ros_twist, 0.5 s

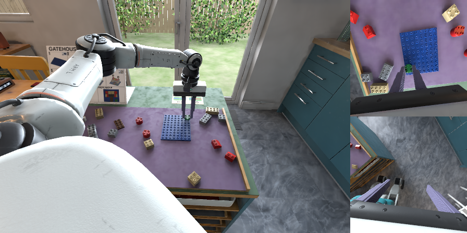R 360 -270 347, 0 0 -100, 0 -100 0, 128. L 529 422 47, 0 0 -100, -71 70 0, 25. Base. Head 48 41. Camera 126 63 504, 51 56 -66, 74 -67 0

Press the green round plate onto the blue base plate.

right_twist: {linear: {x: 0.000, y: 0.000, z: 0.000}, angular: {x: 0.00, y: 0.00, z: 0.00}}
right_gripper: {position: 0.128}
left_twist: {linear: {x: 0.000, y: 0.003, z: -0.018}, angular: {x: 0.00, y: 0.00, z: 0.00}}
left_gripper: {position: 0.000}
cmd_vel: {linear: {x: 0.000, y: 0.000}, angular: {z: 0.000}}
head: {pan: 0.00, tilt: 0.00}
